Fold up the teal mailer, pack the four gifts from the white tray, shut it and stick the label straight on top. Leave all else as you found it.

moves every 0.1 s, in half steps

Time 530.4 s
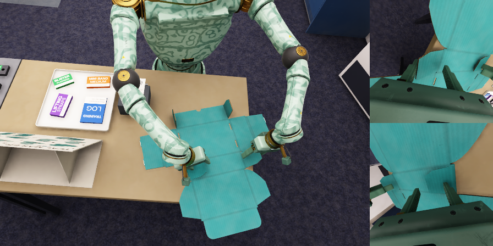C562 R531742334545588510414547481059e464684386 L581744345463592491410462479060e616683420

L488464498497502517500
L485462496495502521500
L481460495496500523500
L474460492494500525500
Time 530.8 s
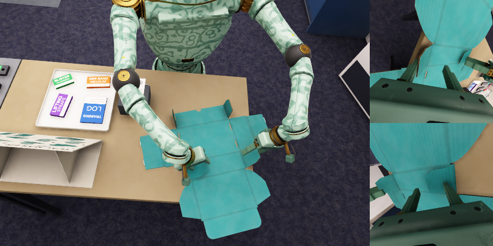C562 R531742334545588510414547481059e464684386 L578735344449585488417448481060e619682421

L472460492494500527500
L475466494494500527500
L477474494494500525500
L472486492
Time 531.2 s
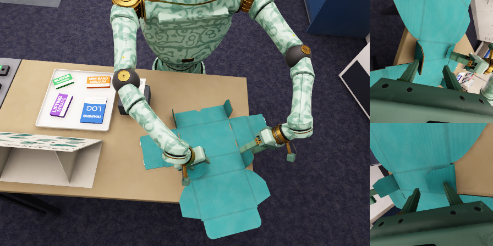C562 R531742334545588510414547481059e464684386 L573729343435574485428433483060e620684422

L468498491500500502500
L460512490503500491500
L460528490503500483500e468490479
L462538490505500479500
